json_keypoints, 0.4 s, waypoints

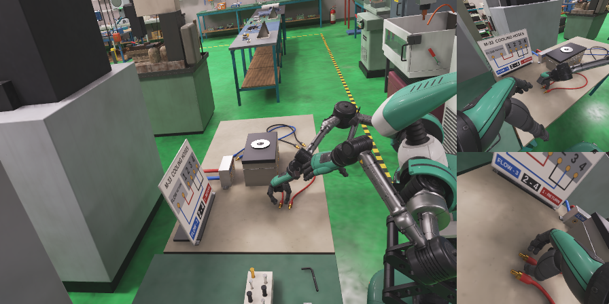R 579 118 24, -1 7 -100, 100 7 0, 28, tips 15 26 124, 24 68 125, 6 69 125, -10 40 66, -21 39 60. L 370 250 263, -2 -51 -86, -100 4 0, 96, tips 15 12 123, 21 -106 124, 4 -106 125, -13 -107 122, -28 -104 102. Base. Camera 208 1247 880, 40 -80 -45, -91 -38 -14
{"right": {"points": [579.4, 109.0, 144.0, 554.7, 116.4, 24.4, 602.5, 119.5, 24.3], "thumb": [14.9, 25.5, 124.4], "index": [23.7, 68.4, 125.5], "middle": [6.0, 68.7, 125.3], "ring": [-9.7, 39.8, 65.8], "little": [-20.9, 39.3, 59.5]}, "left": {"points": [372.0, 310.7, 366.6, 312.1, 252.3, 263.0, 428.0, 247.8, 263.3], "thumb": [15.0, 12.0, 123.1], "index": [21.1, -105.7, 124.2], "middle": [4.0, -106.2, 125.3], "ring": [-12.5, -106.9, 121.5], "little": [-28.1, -104.4, 102.2]}, "base": [0.0, 0.0, 0.000]}

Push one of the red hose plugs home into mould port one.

{"right": {"points": [579.7, 109.1, 134.0, 555.0, 115.9, 14.3, 602.6, 118.4, 14.1], "thumb": [15.1, 25.4, 124.4], "index": [23.6, 68.1, 124.8], "middle": [6.0, 68.7, 125.2], "ring": [-9.8, 39.8, 66.4], "little": [-21.5, 39.4, 59.7]}, "left": {"points": [372.2, 310.2, 366.9, 312.1, 252.0, 263.1, 428.0, 247.7, 263.2]}, "base": [-0.6, 0.4, -0.001]}
